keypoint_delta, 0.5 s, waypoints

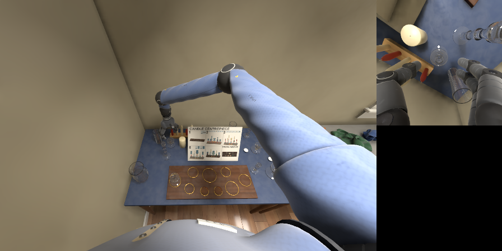R -156 818 657, 0 100 -2, -84 0 -55, 85, tips 0 -54 176, 15 53 178, -15 53 178. Base. Camera 986, 0 74 68, 100 0 0

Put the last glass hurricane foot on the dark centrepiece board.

R499542502500500507495500500t500500500i500500500m500500500 B500500500
